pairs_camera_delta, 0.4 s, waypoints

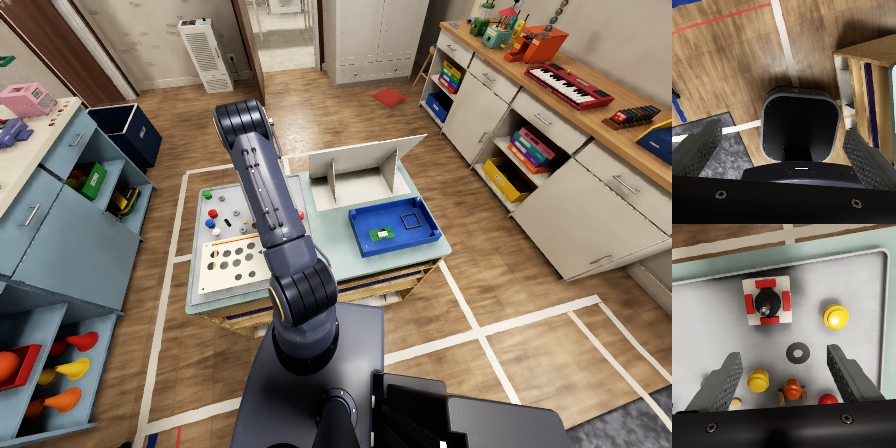R -290 -198 886, 0 56 83, 99 -14 9, 76. L -466 332 234, 0 55 83, 12 -83 55, 110. Base. Head -83 57. Camera 755, 0 -55 -83

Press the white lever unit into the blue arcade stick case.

R: position x=-23 y=-29 z=+18 rotation rx=+0.4 ry=+0.0 rz=+0.3 | L: position x=+0 y=+0 z=+0 | base forward=+0 left=+0 turn_left=+0.0 | head pan=+0.1 tilt=+0.0
